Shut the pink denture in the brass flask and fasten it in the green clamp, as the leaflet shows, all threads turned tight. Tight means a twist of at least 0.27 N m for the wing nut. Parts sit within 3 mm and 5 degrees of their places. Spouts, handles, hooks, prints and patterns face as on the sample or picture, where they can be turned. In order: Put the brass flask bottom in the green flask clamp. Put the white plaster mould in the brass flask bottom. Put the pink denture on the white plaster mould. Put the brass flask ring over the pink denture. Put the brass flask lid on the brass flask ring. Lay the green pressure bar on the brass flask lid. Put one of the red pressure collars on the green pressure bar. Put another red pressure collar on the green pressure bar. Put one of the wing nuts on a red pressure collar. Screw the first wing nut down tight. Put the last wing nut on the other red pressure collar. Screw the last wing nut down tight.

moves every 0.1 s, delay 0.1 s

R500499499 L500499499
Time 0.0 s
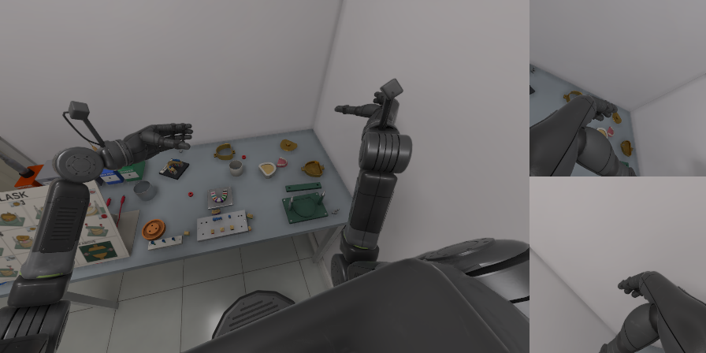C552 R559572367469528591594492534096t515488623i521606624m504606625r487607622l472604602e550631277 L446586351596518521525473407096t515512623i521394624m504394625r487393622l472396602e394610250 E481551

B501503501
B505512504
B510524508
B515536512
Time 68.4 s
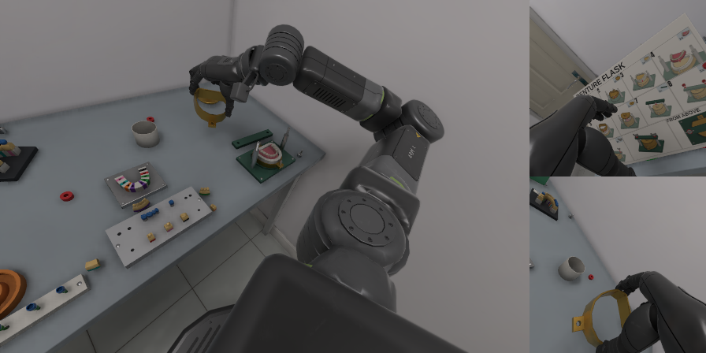C549 R482572366485594530409475533084t516498625i524597626m506597625r489543556l478542551e584550335 L388560189471594518580534451096t515512623i521394624m504394625r487393622l472396602e457534099 E440543

R563499491496478487500e532501464
R561500493490478486500e521505475
R559501493485477487500
R553507494483479490500
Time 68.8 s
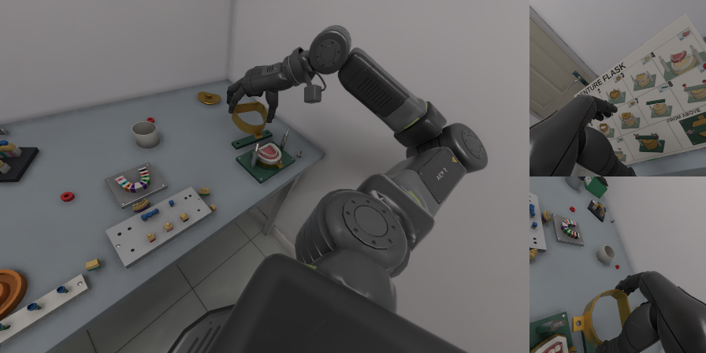C549 R507573362494598520400493505084t516498625i524597626m506597625r489543556l478542551e598550321 L387560189470594518580535451096t515512623i521394624m504394625r487393622l472396602e457534099 E440543

R542515496484483494500
R526528499490490497500
R510536500t501545495i498476501
R501531500
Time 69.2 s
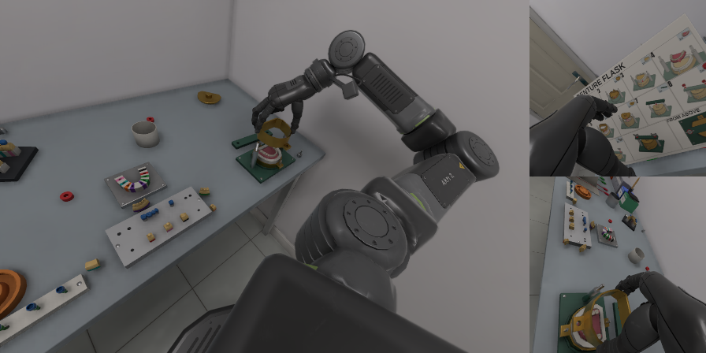C549 R522582360499600503401499485084t516498625i524597626m506597625r489543556l478542551e601551316 L387560189470594518580534451096t515512623i521394624m504394625r487393622l472396602e457534099 E440543

R499521500500500499500
R499510500
R499503500
hold
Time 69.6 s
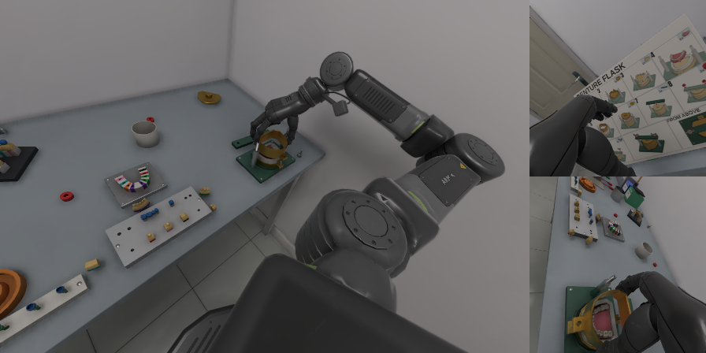C549 R522590359500600502401500485084t515498625i523597626m506597625r489543556l478542551e602551315 L387560189470594518580534451096t515512623i521394624m504394625r487393622l472396602e457534099 E440543

hold
hold
hold
R497498500
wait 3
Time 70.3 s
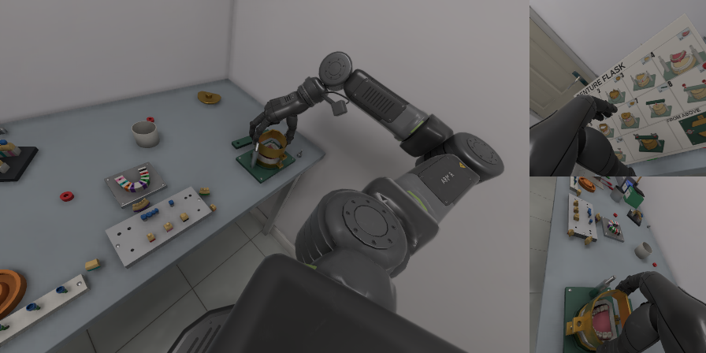C549 R521590360500600502401500485084t515498625i523597626m506597625r489543556l478542551e602551315 L387560189470594518580534451096t515512623i521394624m504394625r487393622l472396602e457534099 E440543

R499504500
R499508501499500500500
R500510501
R500507500
R499504500
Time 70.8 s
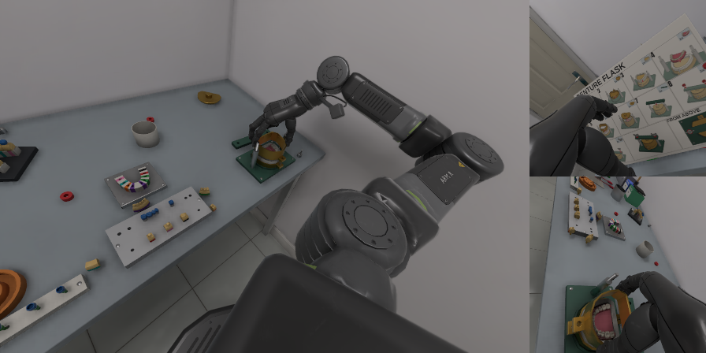C549 R521592360500600501401500485084t515498625i523597626m506597625r489543556l478542551e601551315 L387560189470594518580534451096t515512623i521394624m504394625r487393622l472396602e457534099 E440543

hold
hold
hold
R500502499
R500506499501499500500
